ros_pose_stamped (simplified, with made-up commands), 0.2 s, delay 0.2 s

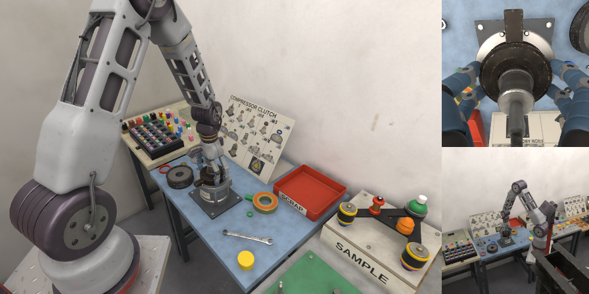R 656 -205 132, 0 0 -100, 76 66 0, 84, tips 19 -50 147, 18 50 147, -18 49 147, -18 -48 146. Base. Camera -16 -313 709, 82 9 -56, 7 -100 -6
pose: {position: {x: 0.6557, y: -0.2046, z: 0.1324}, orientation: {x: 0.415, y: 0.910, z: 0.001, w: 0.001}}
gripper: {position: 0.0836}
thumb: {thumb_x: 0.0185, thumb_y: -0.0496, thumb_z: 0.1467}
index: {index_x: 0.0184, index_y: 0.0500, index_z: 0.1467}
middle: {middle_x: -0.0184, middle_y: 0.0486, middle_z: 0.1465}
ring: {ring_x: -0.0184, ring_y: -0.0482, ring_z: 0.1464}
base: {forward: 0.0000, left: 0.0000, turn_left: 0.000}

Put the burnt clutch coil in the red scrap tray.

pose: {position: {x: 0.6556, y: -0.2045, z: 0.1831}, orientation: {x: 0.415, y: 0.910, z: 0.002, w: 0.003}}
gripper: {position: 0.0686}
thumb: {thumb_x: 0.0181, thumb_y: -0.0256, thumb_z: 0.1444}
index: {index_x: 0.0184, index_y: 0.0142, index_z: 0.1414}
middle: {middle_x: -0.0184, middle_y: 0.0119, middle_z: 0.1404}
ring: {ring_x: -0.0184, ring_y: -0.0110, ring_z: 0.1403}
